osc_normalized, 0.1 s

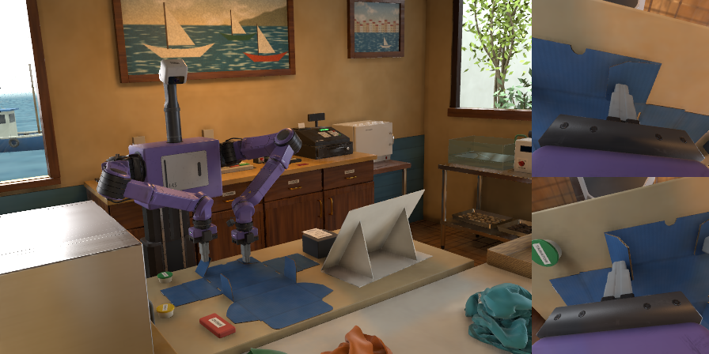R 332 -45 69, 0 -1 -100, 6 100 -1, 0. L 345 129 23, 0 0 -100, 6 100 0, 0. Base. Camera 1895 -823 726, -81 55 -20, 57 82 -5

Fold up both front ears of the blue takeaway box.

[0.005, 0.038, -0.061, 0.000, 0.000, 0.000, 0.99, 0.009, 0.036, 0.133, -0.001, 0.000, -0.041, 0.15, 0.000, 0.000, 0.000]
